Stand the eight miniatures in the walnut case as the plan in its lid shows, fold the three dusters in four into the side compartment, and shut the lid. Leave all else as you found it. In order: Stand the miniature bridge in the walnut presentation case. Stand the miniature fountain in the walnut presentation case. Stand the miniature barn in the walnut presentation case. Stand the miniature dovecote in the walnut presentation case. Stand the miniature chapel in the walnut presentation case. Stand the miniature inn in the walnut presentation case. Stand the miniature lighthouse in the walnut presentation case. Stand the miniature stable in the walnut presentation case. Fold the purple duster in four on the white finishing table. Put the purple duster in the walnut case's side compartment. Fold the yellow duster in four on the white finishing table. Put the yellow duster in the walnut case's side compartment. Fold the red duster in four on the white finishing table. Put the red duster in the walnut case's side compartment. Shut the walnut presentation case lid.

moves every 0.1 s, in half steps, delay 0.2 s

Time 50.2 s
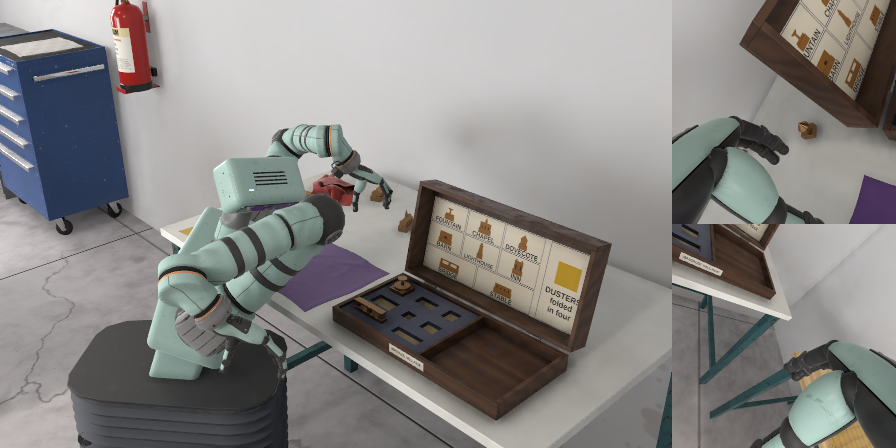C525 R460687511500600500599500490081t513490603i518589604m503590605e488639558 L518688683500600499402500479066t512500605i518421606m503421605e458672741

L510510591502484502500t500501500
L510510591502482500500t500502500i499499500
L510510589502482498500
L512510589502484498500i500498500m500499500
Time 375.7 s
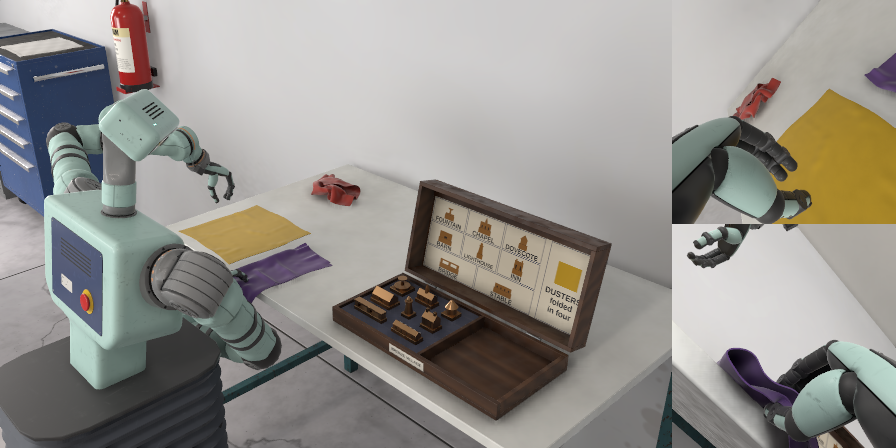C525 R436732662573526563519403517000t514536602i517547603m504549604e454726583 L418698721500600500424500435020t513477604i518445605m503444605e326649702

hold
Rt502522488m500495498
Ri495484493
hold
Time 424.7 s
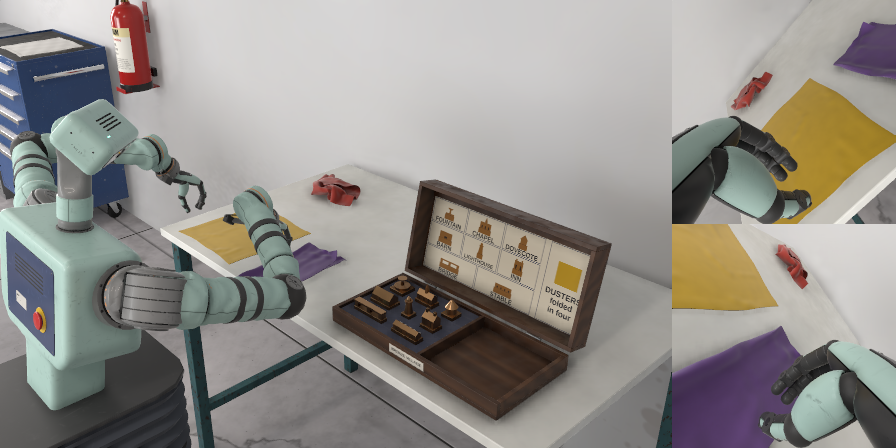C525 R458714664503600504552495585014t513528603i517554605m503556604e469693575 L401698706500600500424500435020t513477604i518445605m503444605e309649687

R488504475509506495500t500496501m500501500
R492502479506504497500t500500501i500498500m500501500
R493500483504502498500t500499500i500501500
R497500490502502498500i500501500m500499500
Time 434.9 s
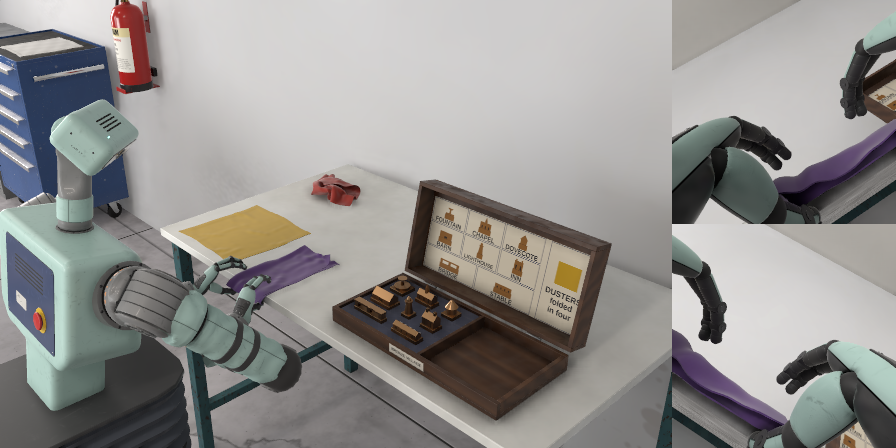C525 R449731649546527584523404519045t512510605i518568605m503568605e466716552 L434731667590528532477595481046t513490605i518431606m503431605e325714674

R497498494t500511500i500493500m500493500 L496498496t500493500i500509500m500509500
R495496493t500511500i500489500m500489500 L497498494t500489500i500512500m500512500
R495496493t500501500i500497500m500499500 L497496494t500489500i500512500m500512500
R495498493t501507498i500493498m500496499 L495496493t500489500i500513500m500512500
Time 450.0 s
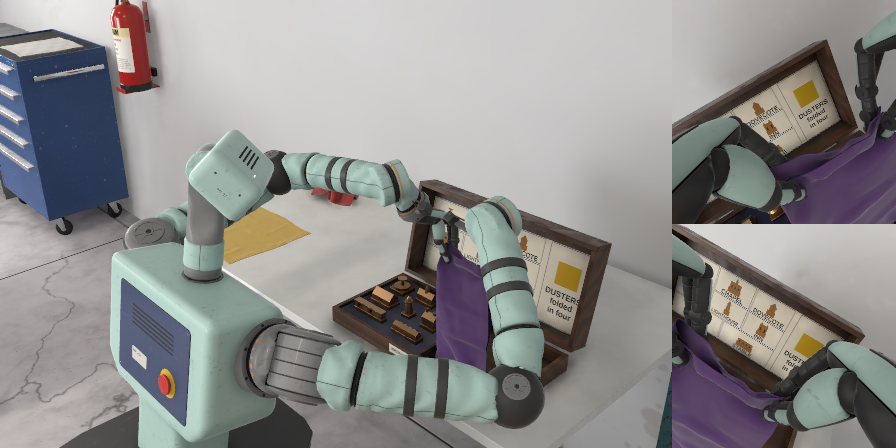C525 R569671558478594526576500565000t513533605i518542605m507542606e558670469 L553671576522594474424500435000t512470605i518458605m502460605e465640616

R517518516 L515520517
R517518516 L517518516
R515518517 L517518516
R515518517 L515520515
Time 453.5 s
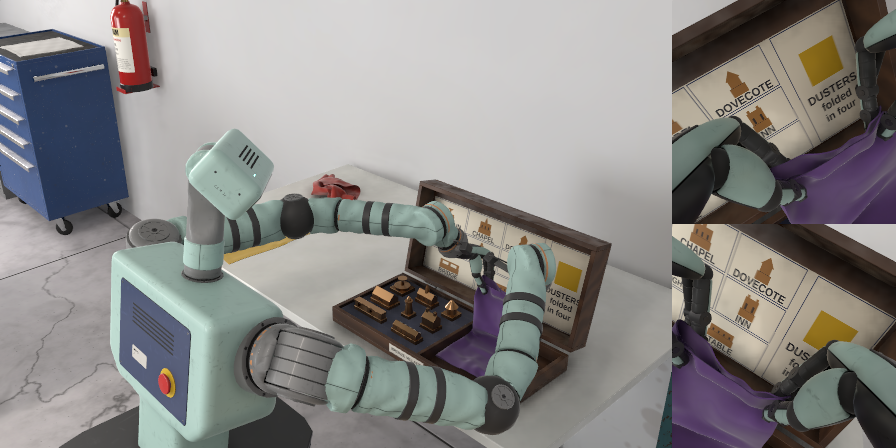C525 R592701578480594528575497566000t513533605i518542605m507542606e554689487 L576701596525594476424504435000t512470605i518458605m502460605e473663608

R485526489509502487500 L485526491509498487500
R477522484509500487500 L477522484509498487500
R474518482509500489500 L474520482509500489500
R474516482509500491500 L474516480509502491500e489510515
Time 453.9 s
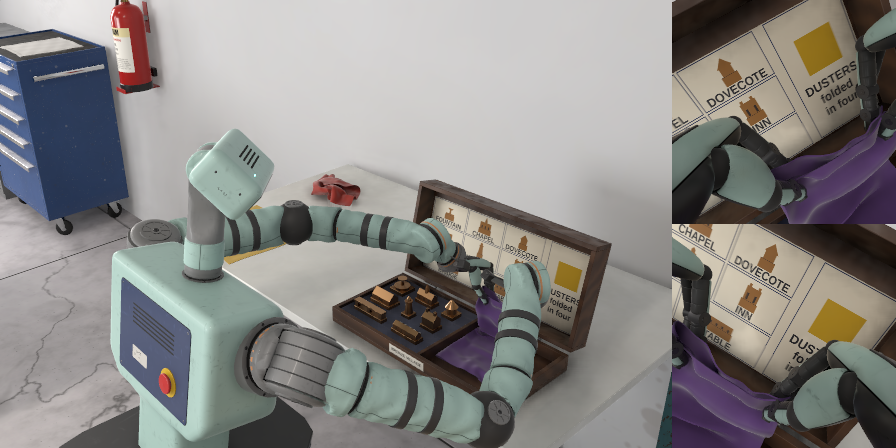C525 R591707577488593534575486564000t513533605i518542605m507542606e551697481 L575707595533593483425514435000t512470605i518458605m502460605e471667612

R474516480509498493500 L472516479507500491500
R474514480507498493500 L472514479507500493500
R472514479507500493500 L472514479507500493500
R472512479507500493500 L472514479507500493500
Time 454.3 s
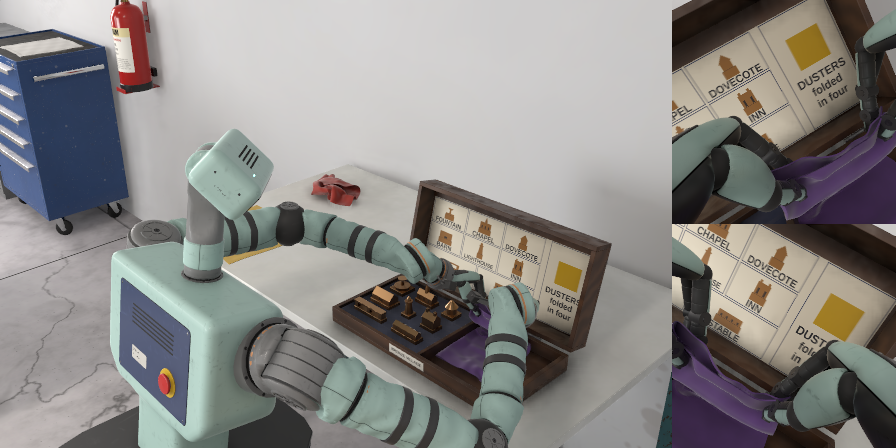C525 R586712573494591540574477564000t513533605i518542605m507542606e547703473 L570712591540591488427524436000t512470605i518458605m502460605e468669615

R474512480507500493500 L474512480507500493500
R474514480507500493500e474530476 L474512480507500493500
R472514479507500493500 L472514477507500493500
R472514479507500493500 L472514477507500493500
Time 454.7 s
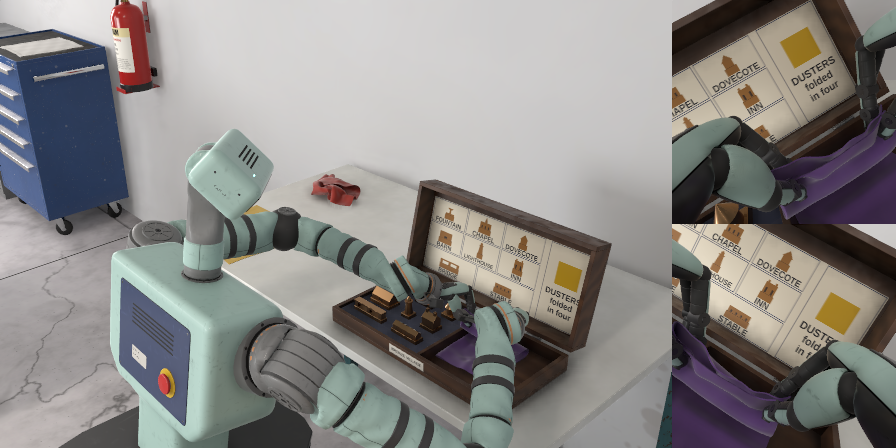C525 R581715568500589545572469562000t513533605i518542605m507542606e542709466 L565715587545589493428531438000t512470605i518458605m502460605e466674617

R474514480505500492500 L474512480505500492500e496514500
R474512480505500492500 L474514480505500494500
R476510482505500494500 L476512482505500494500
R479510484504500496500 L477510484505500494500
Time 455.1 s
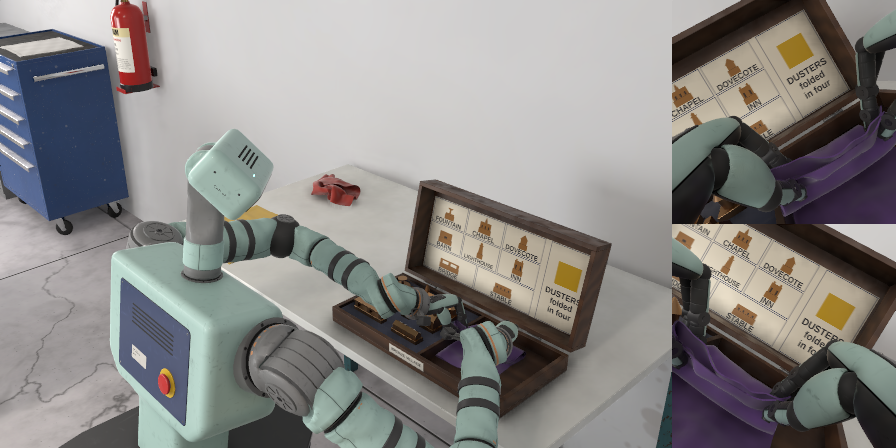C525 R575719564505587549570462560000t513533605i518542605m507542606e536714460 L560718582550587497430538439000t512470605i518458605m502460605e465678617

R481508486504500496500 L481508486504500496500
R485506489502500496500 L485504489504500496500
R487502493502500496500 L489502491
R490500495 L490502495
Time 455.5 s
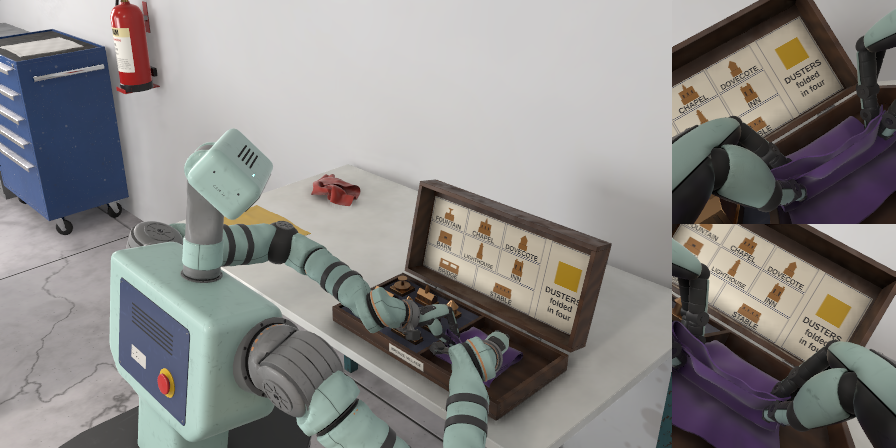C525 R571721560508585552569458559000t513533605i518542605m507542606e531717456 L556721579553585500432542441000t512470605i518458605m502460605e464682617

R494500497 L492500497500500498500
R496498500
hold
hold
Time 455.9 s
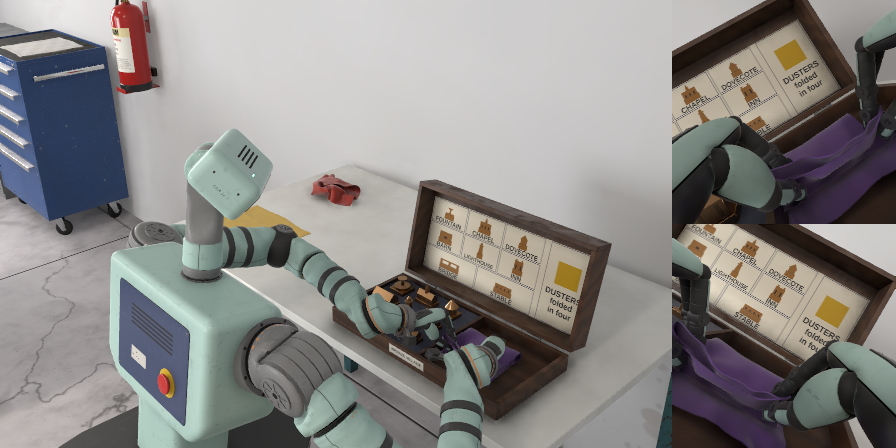C525 R570722559509585553569456558000t513533605i518542605m507542606e530718455 L554722577554584501432544441000t512470605i518458605m502460605e464683617

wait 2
R498496500 L498496502
L500496502
hold
R498496500
hold
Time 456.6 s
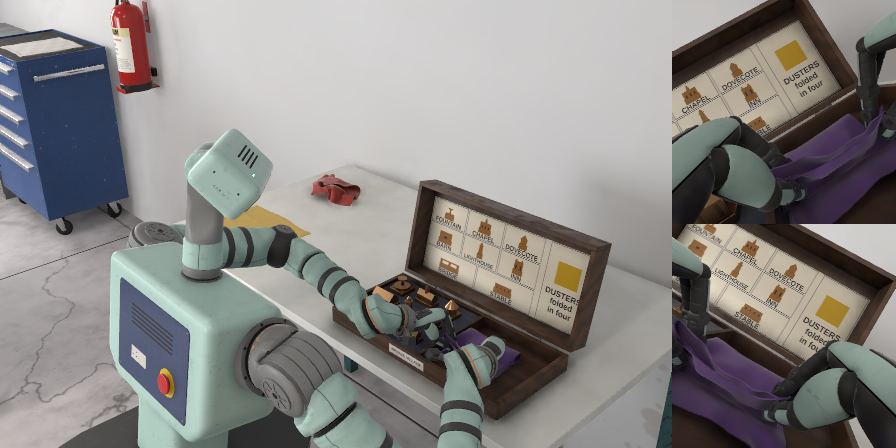C525 R570722559509585553568457558000t513533605i518542605m507542606e530718455 L555722578554584501432544441000t512470605i518458605m502460605e464683617

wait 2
Rt502522491i498486494m497492496 Lt502477491i498515493m502506496
Rt501513495i499494497m497497497 Lt501486495i499507497m502501498
Rt500502498i500503499m498503498 Lt500495498i500498499m501495499
Rt500499499i499507500m500506499 Lt500499499i500493500m501493500
Rt501499499i500508500m500506500 Lm501493500
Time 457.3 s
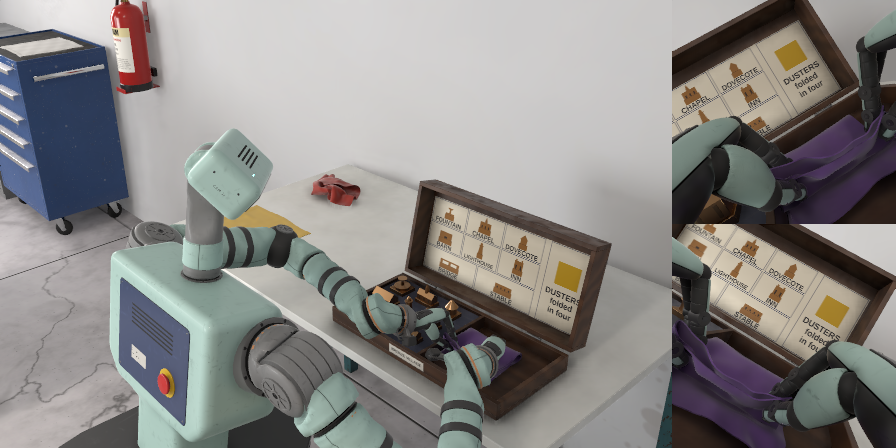C525 R570722559509585553568456558000t512532605i518541605m503542605e530718455 L555722578554584501432544441000t513470605i518458605m503459605e464683617

Ri500506500m500504501 Li500495500
Rt501495500i500506500m500505501 Lt500505500i500495500m500495500
Ri500503500
Rm500503500
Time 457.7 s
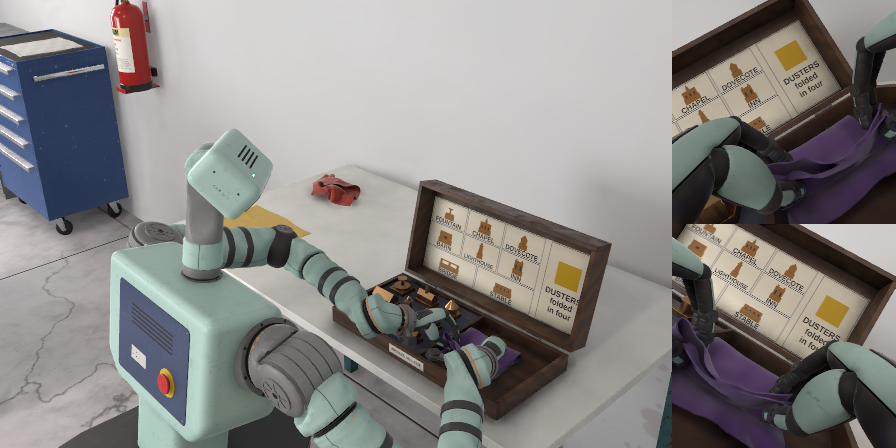C525 R570722559509585553568456558005t513531604i518549605m503548605e530718455 L555722578554584501432544441005t513469604i518451605m504451605e464683617

hold
Rt500496500i500504500m500504500 Lt500504500i500496500m500496500
R498494500m500504500 L496496500t500504500
Rt500495500i500505500m500505500 L496494498t500505500i500495500m500495500
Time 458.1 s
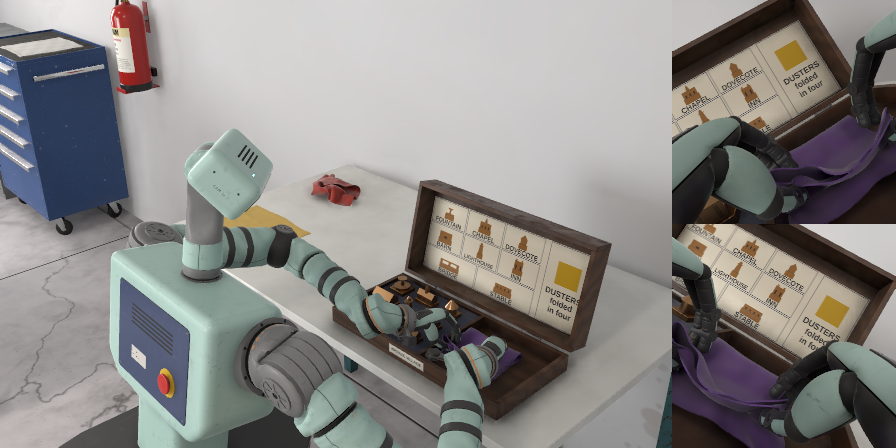C525 R570722559509585553568456558013t513527604i518552605m503552605e530718455 L555722578554584501432544441013t513474604i518448605m503448605e464683617

R494492499t500495500i500504500m500505500 L496492498t500505500i500496500m500495500
R492490497t500495500i500504500m500504500 L492490497t500504500i500496500m500496500
R491490493m500503500 L490488495t500503500
R489486491 L489486493e504492502
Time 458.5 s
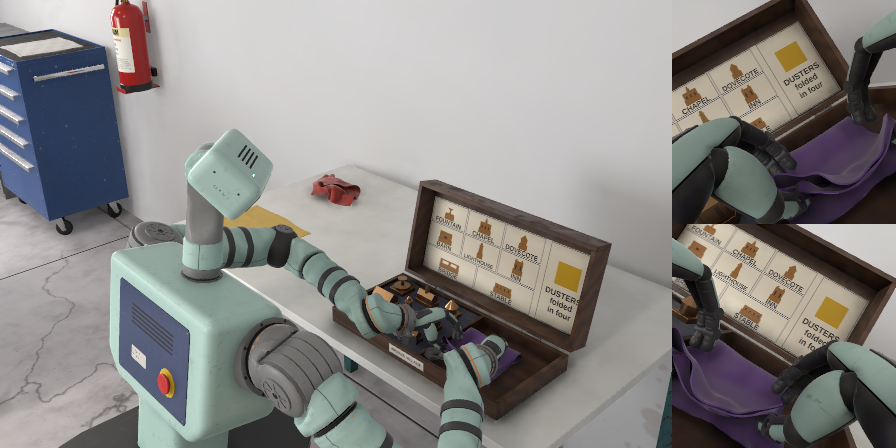C525 R570721559509585553568456558025t513521604i518558605m503558605e530717455 L554721577554584501432544441024t512479604i518442605m503442605e464683617

R487482491 L487484491
R489486493 L489486491
L492492495
R496496500
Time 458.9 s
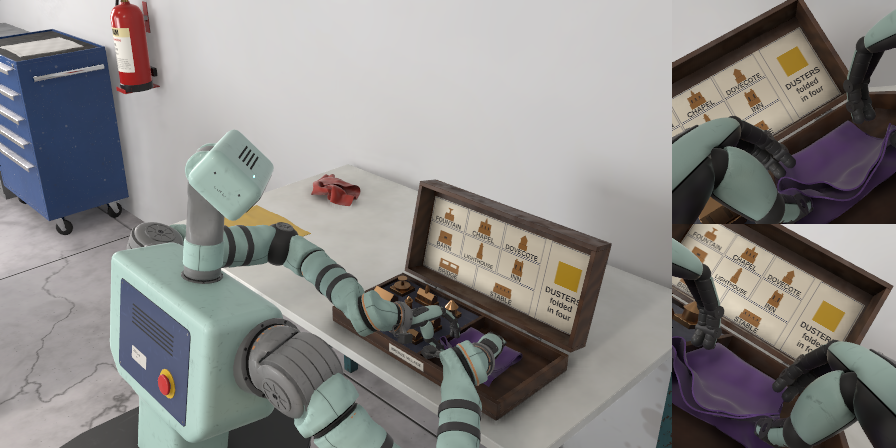C525 R568719557509585553568456558028t513519604i518559605m503560605e530717453 L552719576554584501432544441027t512481604i518441605m503441605e464682617

hold
hold
R494490497 L494490497500500502500
R491484493498498504500 L490484495498500504500
R487478489493498505500 L485478493495500508500
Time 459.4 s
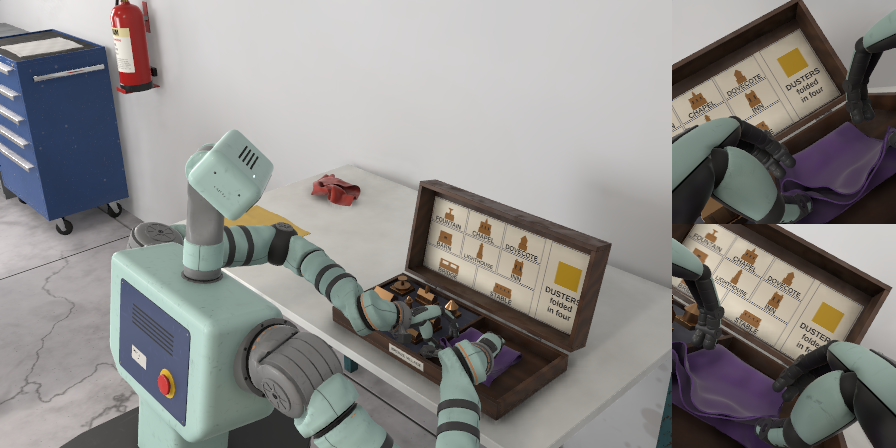C525 R568718557509585553568457558028t513519604i518559605m503560605e530717453 L552718575554584501432544441027t512481604i518441605m503441605e464681617

R485470489491500507500t500501500m500499500 L483470492493500509500
R487460489487502509500 L480460496493500513500e501470508
R489452487483502509500 L478452498492498519500t500499500
R489450487481502510500t500505499i500497499m500498499 L478450500494498522500t501495499i499503500m500501500
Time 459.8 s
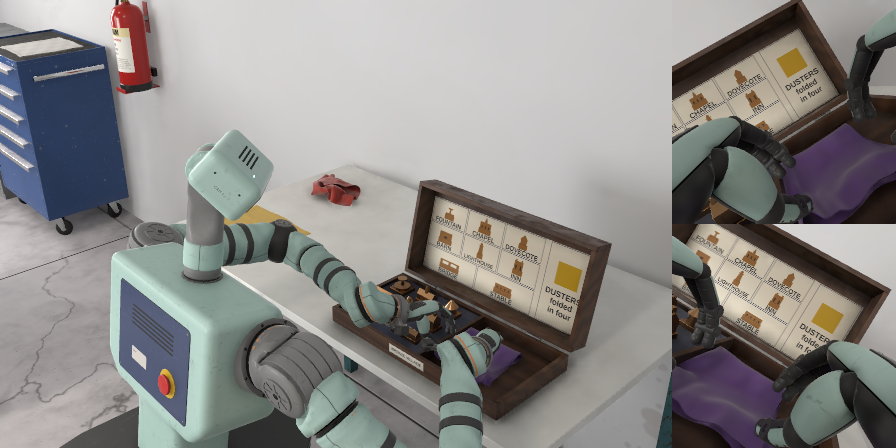C525 R565713555505587548570463561028t513519604i518559605m503559605e535711452 L549714574548588497430537439027t512481604i518441605m503441605e464678619

R489450487479502510500t500502500i500498500m500498500 L478450502496498522500t500498500i500502500m500502500
R493450487477502506500t500503500i500498500 L477450506496498522500t500496500i500502500m500501500
R497452488478502504500t501508498i500495499m500497499 L477452508498496522500t501491498i500505498m500503499
R499456486480502502500t500499500i500501500m500499500 L477458510500496522500t500499500i500501500m500501500
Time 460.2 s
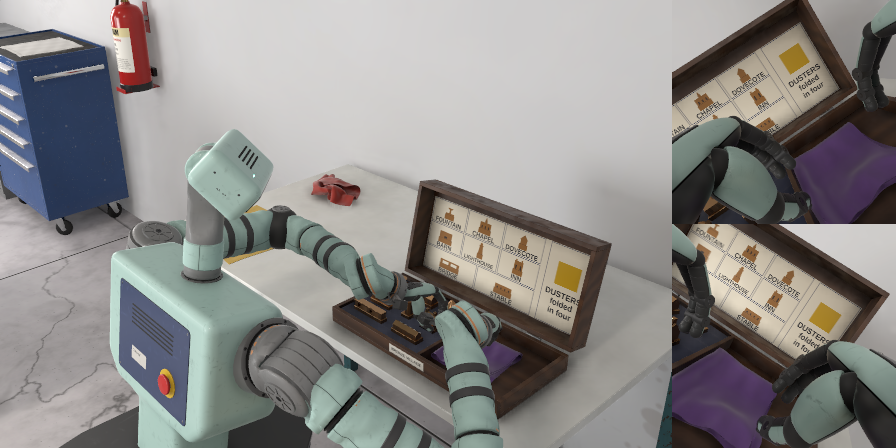C525 R563704551499594535574477564023t513522604i518557605m503557605e545698454 L544704574534594494426523437023t513478604i518443605m503442605e465669620

R501462486482502500500t500504499i500497499m500498499 L479464512502498518500t501494498i500505499m500503499
R501470490484502499500t499497501i500501501m500500501 L483470513505498514500t500503501i500497501m500499501
R499476494486502499500t500502500i500499500m500499500 L485476511505498512500t500496500i500502500m500501500
R499480494490502499500t500498501i500501501m500500501 L487480509503500510500t499504502i500498501m500500501
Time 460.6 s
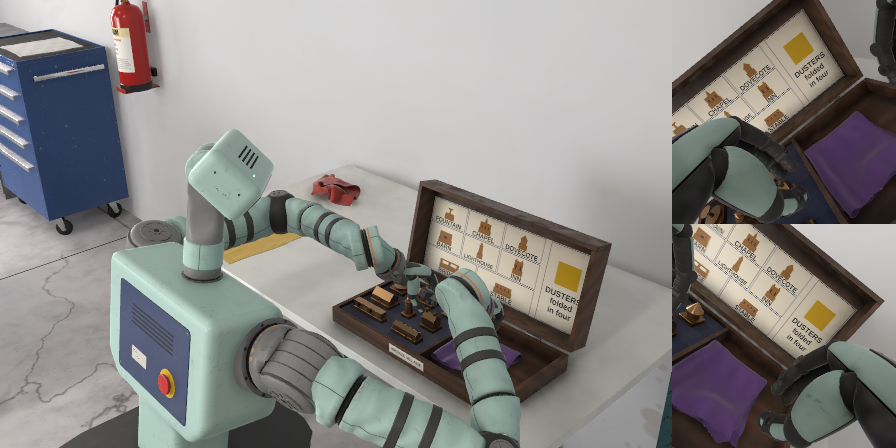C525 R564696548499598521575487565018t513525603i518555604m503556605e551685456 L540696576520598495425512436015t513473603i518446604m503444604e465661620

R500484496494500497500 L489484507501500508500
R498490498496500498500
R498496498498500500500 Lt500502500
hold
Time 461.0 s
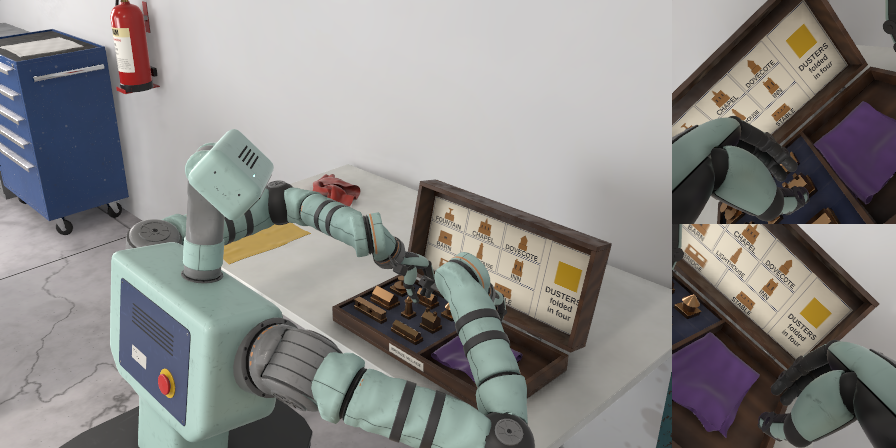C525 R564692547500599514575490565019t513524604i518556605m503555606e553681457 L538692578513599497424508435018t513475605i518445605m503444605e465658621

hold
hold
R496496502 B499504500
B498513500
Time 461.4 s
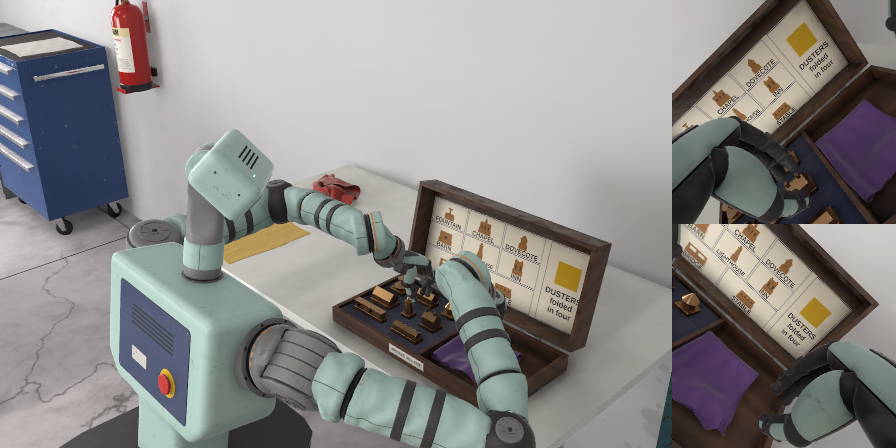C525 R565692546500599514575491565020t513524604i518556605m503555606e553681457 L538693578513599497424508435020t513477605i518444605m503444605e465658621

B498522500
B497530500
B495539500
B494546499
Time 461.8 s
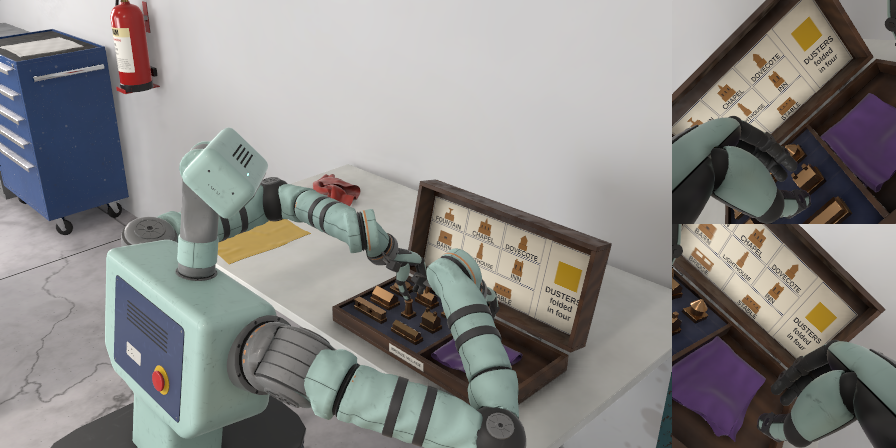C525 R558693552500599514575491565020t513524604i518556605m503555606e547680463 L531693584513599497424508435020t513477605i518444605m503444605e458658627

B494552499
B493558500
B492562500
B492565500
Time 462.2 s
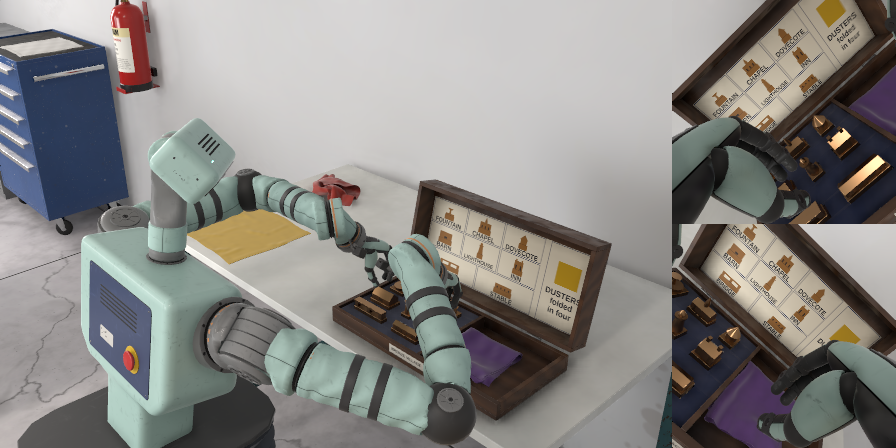C525 R541692567500599514575491565020t513524604i518556605m503555606e530680478 L515693599513599497424508435020t513477605i518444605m503444605e441658642

B492568500
B491569499
B491568499
B492566500
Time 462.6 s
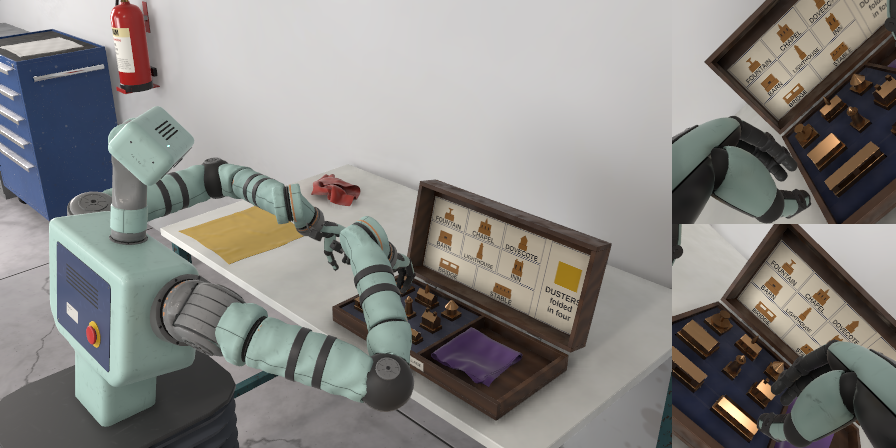C525 R520692588500599514575491565020t513524604i518556605m503555606e508680498 L493693619513599497424508436020t513477605i518444605m503444605e420658662

B493563500
B493559500
B493554500
B494548500
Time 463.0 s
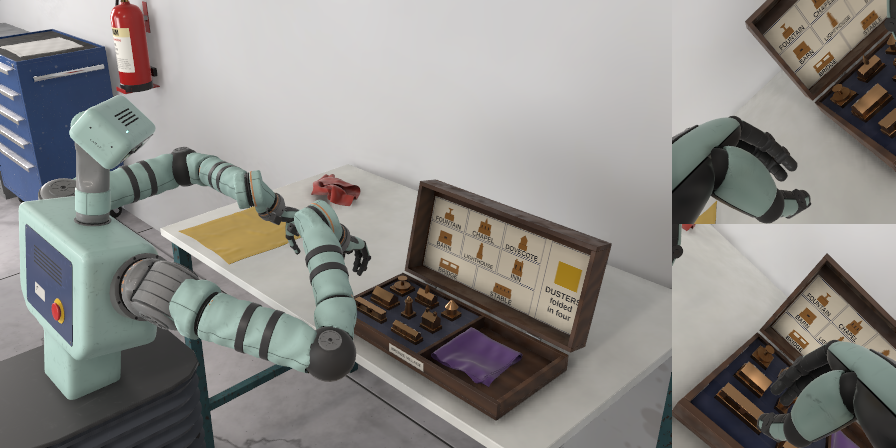C525 R499692607500599514575491565020t513524604i518556605m503555606e487681517 L472693638513599497424508436020t513477605i518444605m503444605e400658681

B495540499
B496532499
B497524500
B498515500
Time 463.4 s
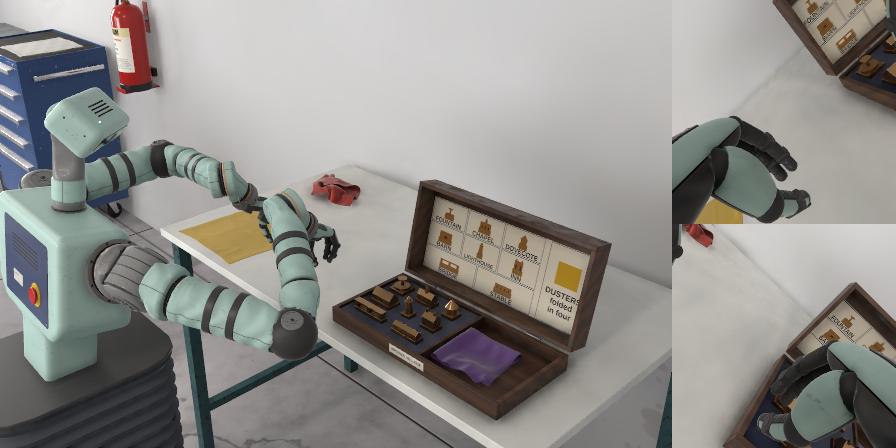C525 R485692619500599514576491565020t513524604i518556605m503555606e473681529 L458692651513599497424508436020t513477605i518444605m503444605e386658693

hold
hold
hold
R494498503 L493498505 B500500500
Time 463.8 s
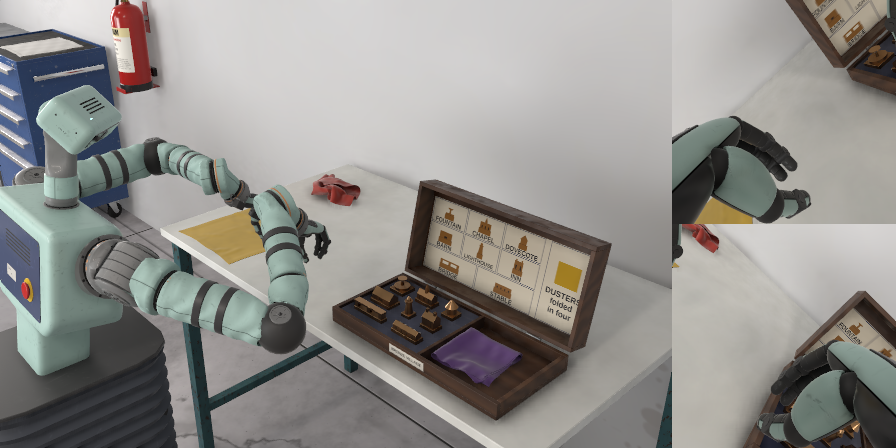C525 R482692622500599514576491565020t513524604i518556605m503555606e470681532 L456693653513599497424508436020t513477605i518444605m503444605e383658696

R485498515 L482498518
R478498526498500498500 L475500530500500500500
R475500532498500498500 L473502536502500500500
R471502538498500498500 L468502541504500502500
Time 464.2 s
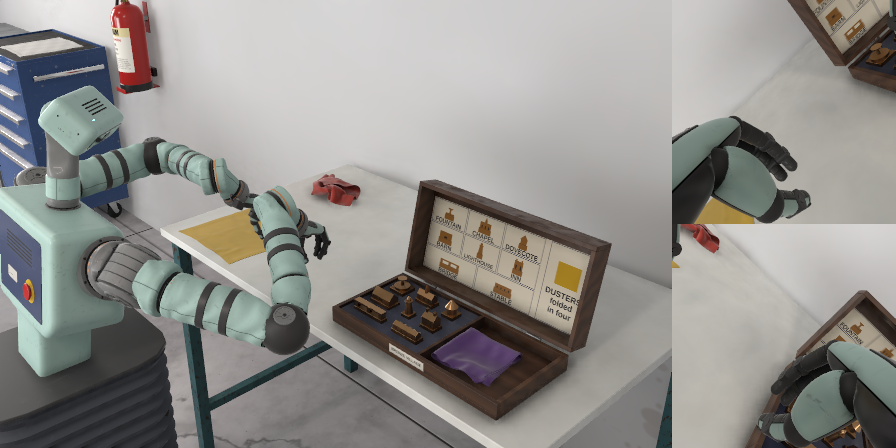C525 R481693624500599513576491565020t513524604i518556605m503555606e472681535 L453693656513599497424508436020t513477605i518444605m503444605e380658699

R466504545498500498500 L461504551
R459504553498500496500 L452504562504498502500
R454504560498500496500e507510579 L448506570504498502500
R452504564498500498500e502510585 L445506571504500502500
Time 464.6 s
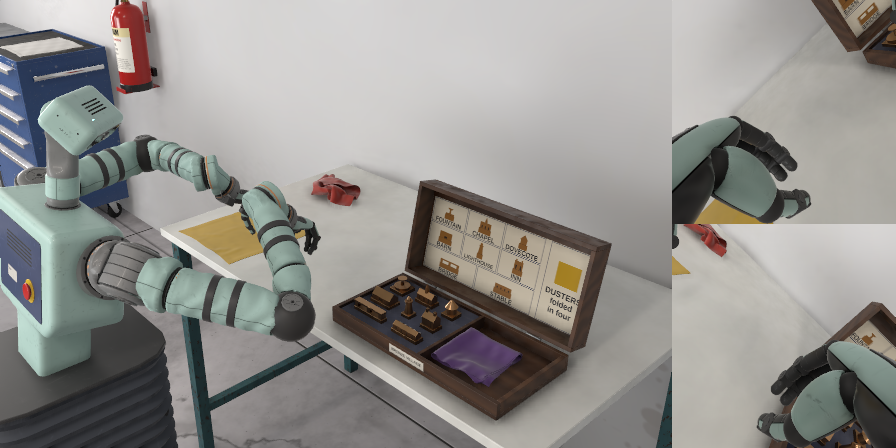C525 R474695634502599512575491565020t513524604i518556605m503555606e474681547 L446694667512599500424509436020t513477605i518444605m503444605e371659707

R452506562496500498500e498504584 L445506571506500503500
R452506560496500496500e495502582 L448506570506498505500
R454506560 L448506570504498504500
R454506562498500498500 L447506572504498502500
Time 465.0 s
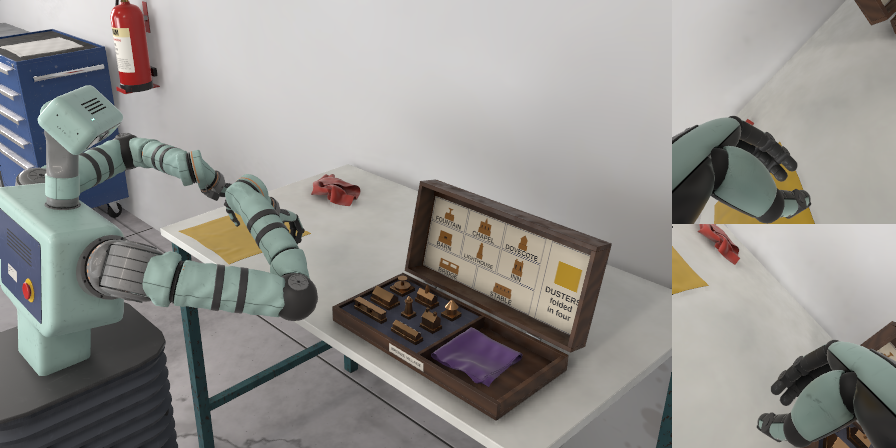C525 R464696648505599509575490565020t513524604i518556605m503555606e474681565 L434697683510599503424510436020t513477605i518444605m503444605e356661716

R452508562498500496500 L447508572504498502500
R452512562500500496500 L450512570504500502500
R454514560500500496500 L450516568506500501500
R456520560502500496500 L452518568
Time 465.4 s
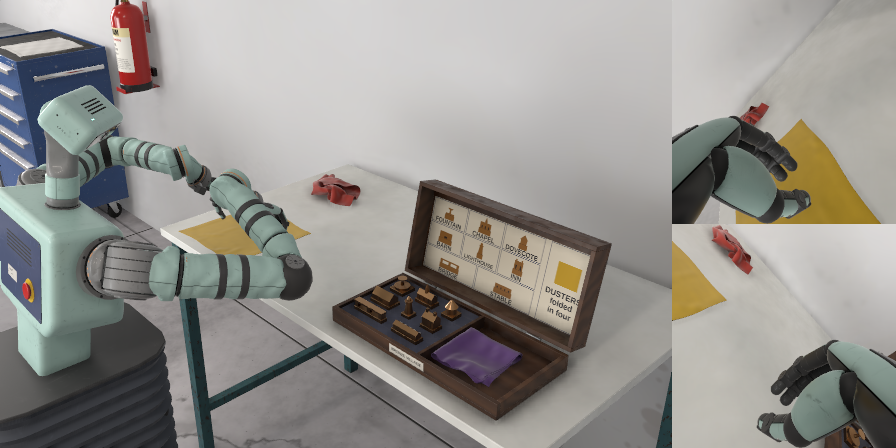C525 R455699662507599507575490565020t513524604i518556605m503555606e470681582 L423699699509599506424510435020t513477605i518444605m503444605e338662722

R458524563504500496500 L452524568504500498500
R458528563504500496500 L454528568504500496500
R458528563504500496500 L454528568504498496500
R460528561504500496500 L456528566504498496500
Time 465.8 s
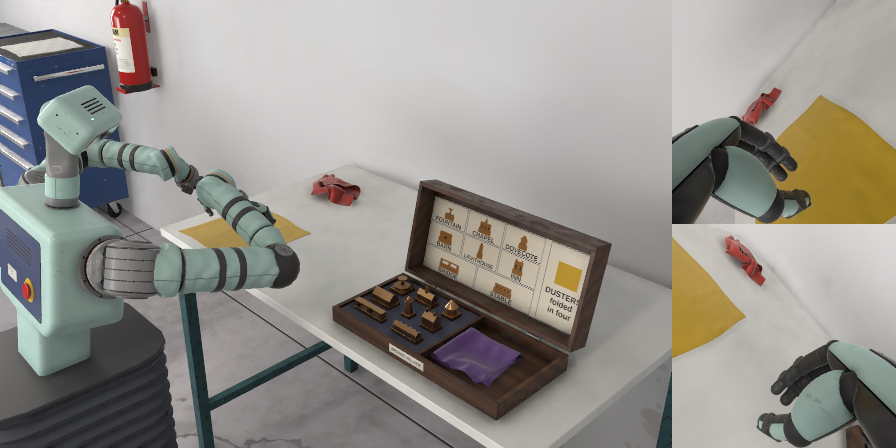C525 R445705676510599508575487564020t513524604i518556605m503555606e463683596 L413705715510599509425514436020t513477605i518444605m503444605e320664722

R463528557506500497500 L458528563504500496500
R465526553506500497500 L461524557502500496500
R470522547504498496500 L465522549502500496500
R474518540504498498500 L470518543
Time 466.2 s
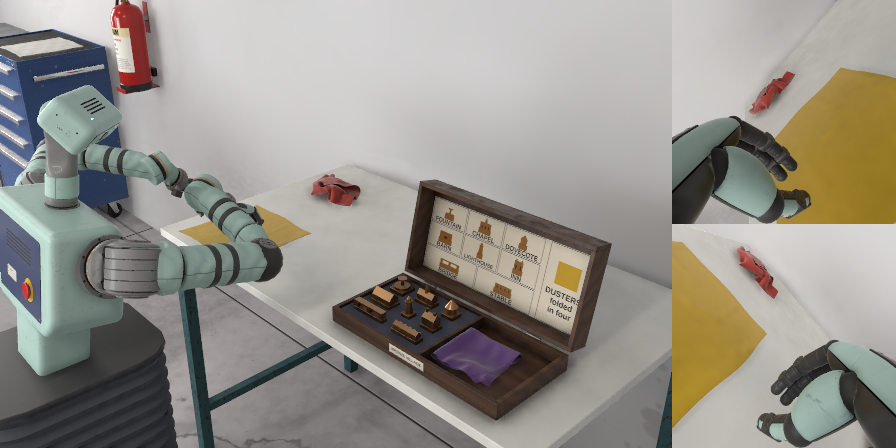C525 R437712690513599511575483564020t513524604i518556605m503555606e453685607 L403712730513599511425517436020t513477605i518444605m503444605e306663720

R477516534504500498500 L473514538502500498500
R481514528504500498500 L477512530502500496500
R484510523 L482510524
R488506517 L486506519
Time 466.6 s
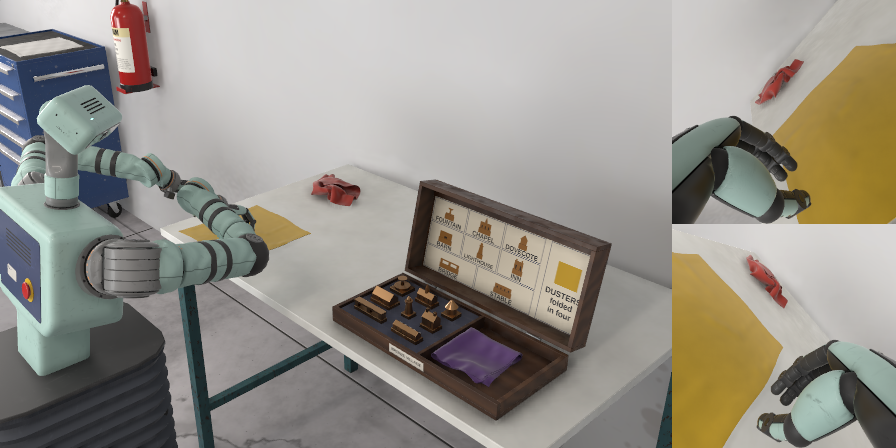C525 R432716698515598512575480564020t513524604i518556605m503555606e446686613 L397716739515598513425520436020t513477605i518444605m503444605e300662718

R493504509502500498500 L491502511502500500500
R496500504 L496500504
hold
hold
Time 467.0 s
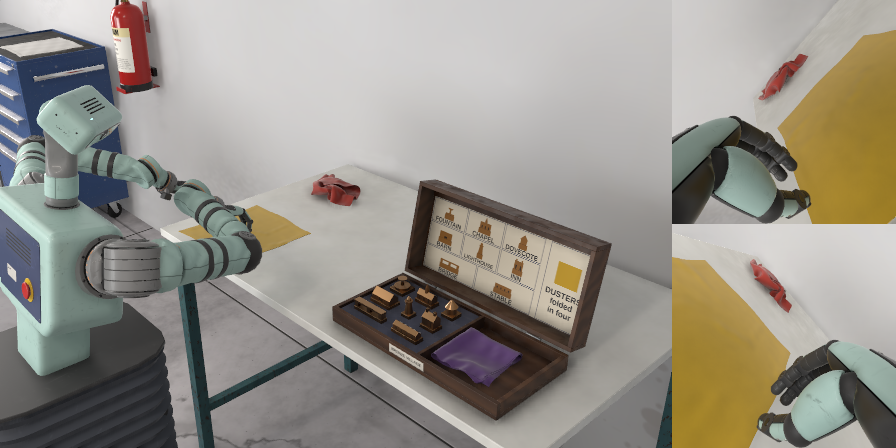C525 R430718702516598513574479564020t513524604i518556605m503555606e443686615 L395717742515598513425520437020t513477605i518444605m503444605e298662718

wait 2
R500496496
R503498494 L502496496
L503496494
hold
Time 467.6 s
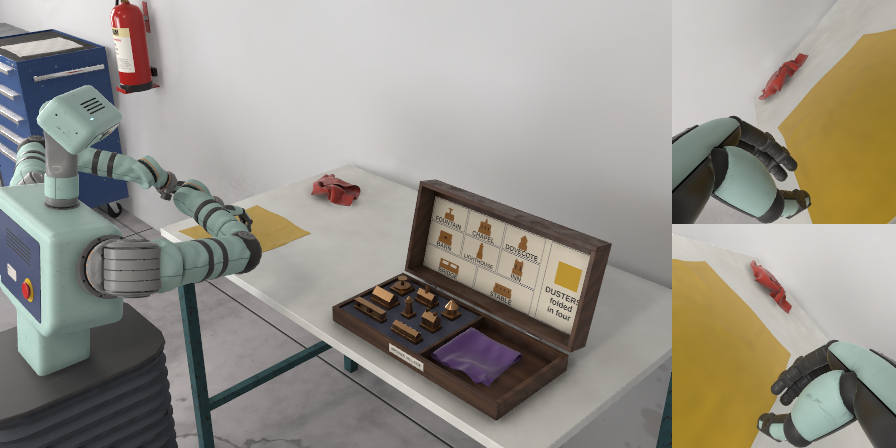C525 R430718702516598514574479563020t513524604i518556605m503555606e443686615 L396717742515598513426520436020t513477605i518444605m503444605e299662718

R498496496
hold
L498498498
R500502496 L498502500502500498500
R498508496502500498500 L498508502
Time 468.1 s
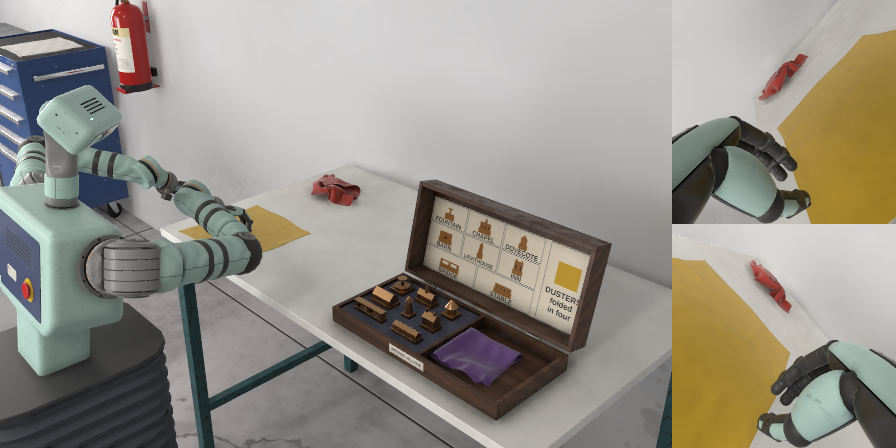C525 R430718701516598514574479564020t513524604i518556605m503555606e443686615 L396718742515598513426520436020t513477605i518444605m503444605e299662718

R498516498 L498516504502498496500
R498522498504498496500 L497522506504498496500
R498526498504498496500 L497528506504500496500
R498526498504500496500 L497528506505500494500
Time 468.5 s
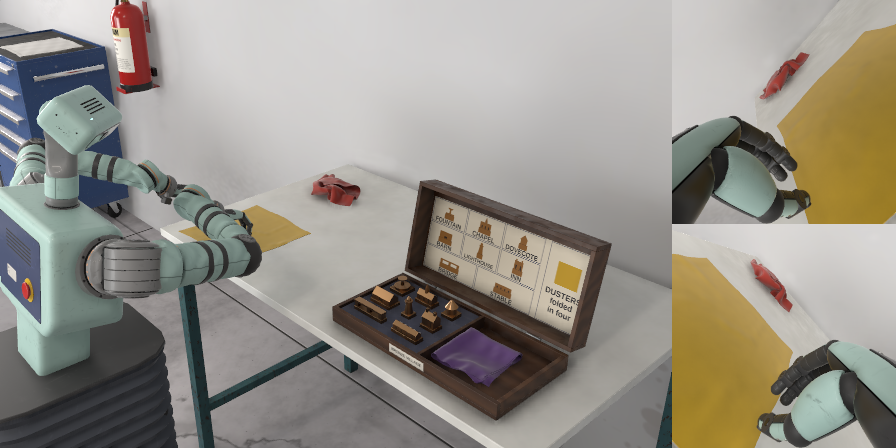C525 R430722701518597515574477564020t513524604i518556605m503555606e443688614 L395722743517597516427523436020t513477605i518444605m503444605e298665718

R498526496 L498526504
R500520496 L498520500
R500514496e498498502 L500514498
R500510496 L500510496
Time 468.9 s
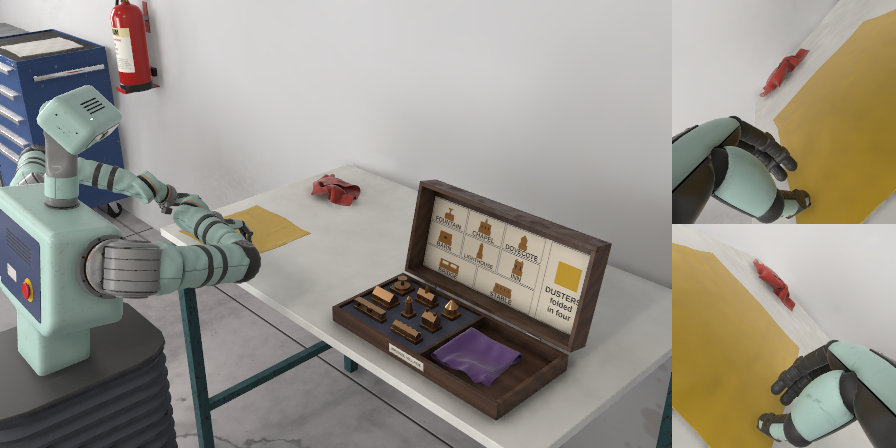C525 R430728702519597517573474563020t513524604i518556605m503555606e442691614 L395728745520596517427526437020t513477605i518444605m503444605e298669717

R500504498
hold
Lt501503501
Rt500498501
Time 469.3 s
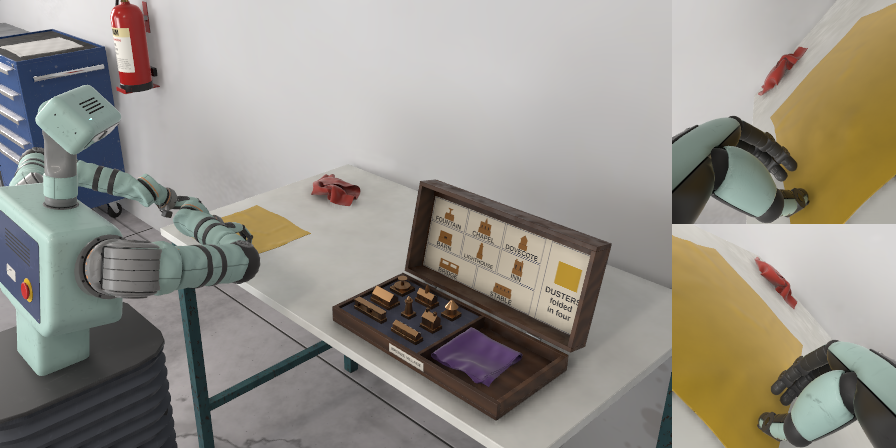C525 R430729701519597517573474563019t513525604i518556605m503555606e442691614 L395729745520596517427526437018t512475604i518444605m503444605e298670717

R500500498t500497501 L500502498
R498500496 L496502496t501504501
R495500493 L493502493
R489500489t500496501 L487502487t501506501
R483500482t500495501 L482500480
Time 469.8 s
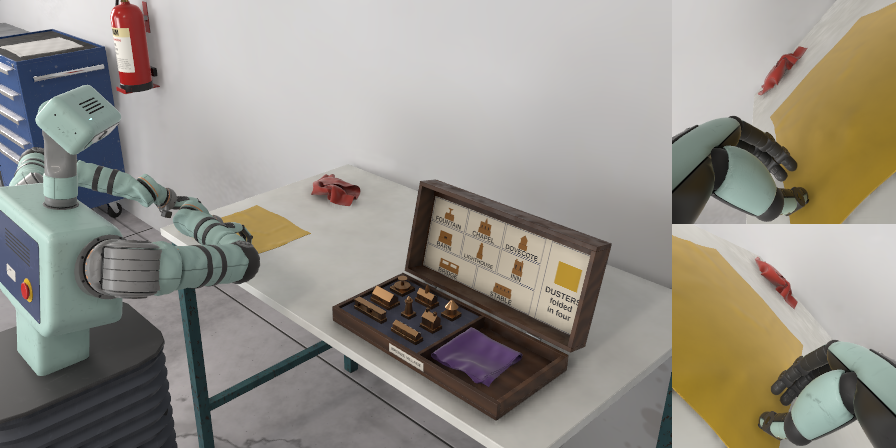C525 R430729701519597517573474563018t513526604i518556605m503555606e442691614 L394729744520596517427526437016t513473604i518444605m503444605e298670717

R480500478t500494501 L476500478t500508501
R476500478t499493501 L474500476t500509501
R476500478 L474500476t500509501
R478500480t499493501 L476502478
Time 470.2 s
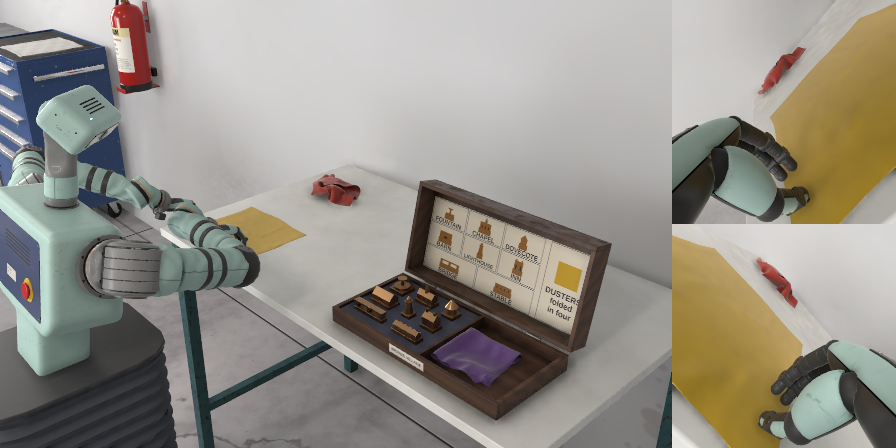C525 R425729697519597517573474563018t513525604i518556605m503555606e442694612 L390729740520596518427527437018t513475604i518444605m503444605e294667716

R482500482 L480502482t500508501
R485500485t500493501e500504500 L483502484
R489500489 L489502487
R495500493 L491502493t499508502
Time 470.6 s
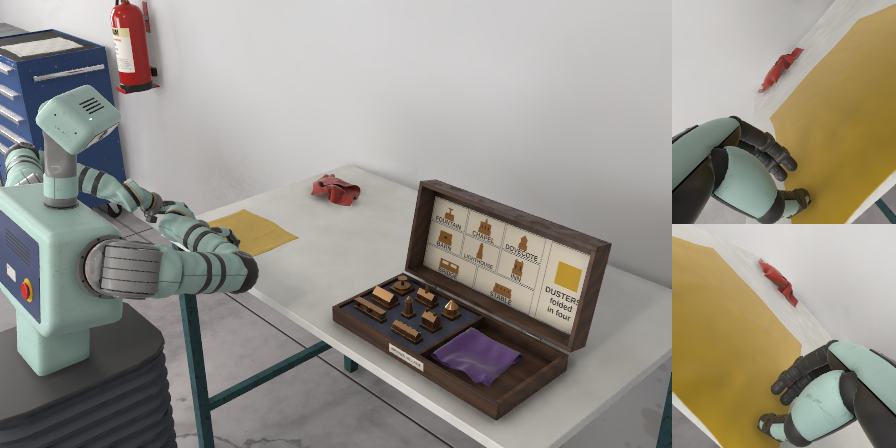C525 R421729694519597517573474563019t512524604i518556605m503555606e441696612 L386729736520596518427527437019t513476604i518444605m503444605e291665714

L494502495
hold
Rt500494500
R498502498 Lt499509501
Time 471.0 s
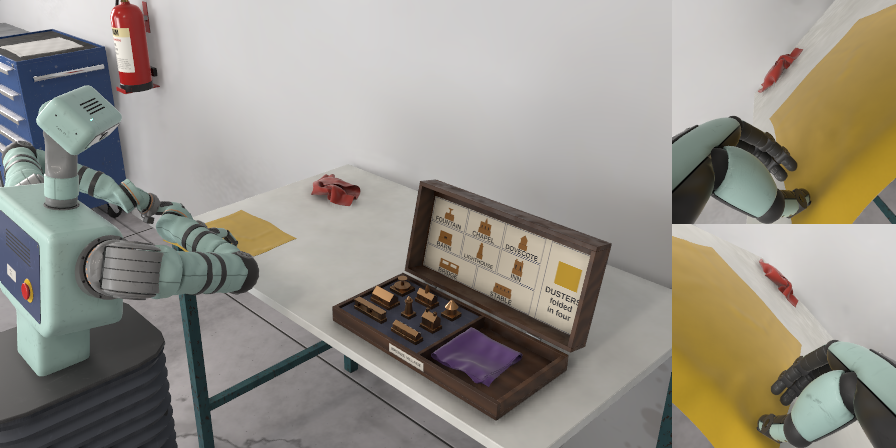C525 R421729693519597517573474563021t512523604i518556605m503555606e441696612 L385729736520596517427526437019t513476604i518444605m503444605e290664714

R498500498 L498502498
R498494498500500498500 L498496498t498510501
R496486496502500496500t500494501i500501500m500501500 L498488496502500498500t498511501i500499500m500499500
R495474493507502493500 L495476491507502493500
R489468489511502489500t500499500i500504500m500505500 L489468489509502489500t500506500i500497500m500497500
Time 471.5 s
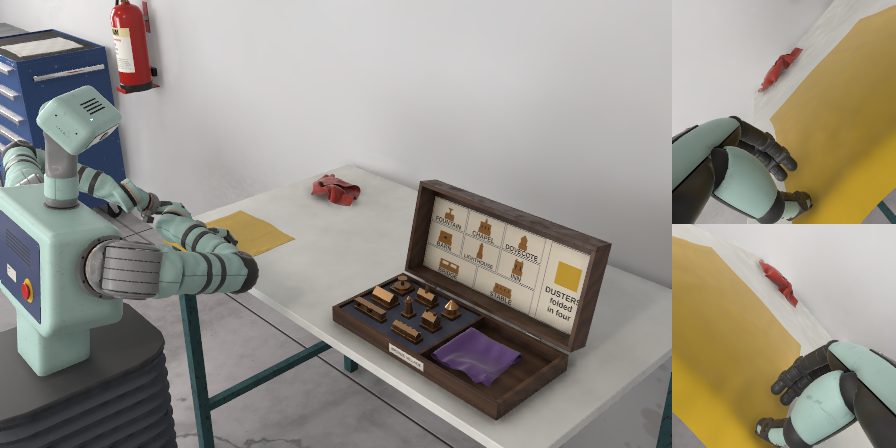C525 R420728693520596518573473563026t512518604i518556605m503556606e441696612 L384728736520596518427527437026t512482605i518444605m503444605e289663714

R482472482516500481500t500501500 L482472482514500483500t501498500i500496500m500496500
R476478476518500476500i500503500 L476478478520498478500t501496499
R474484474520500474500t500498500i500505500m500505500e488516497 L474482476522500474500t501498499i500494500m500495500
R474490476522500474500t500499500i500502500m500502500e486516497 L474488476522500474500t501499499i500497500m500497500e481502488
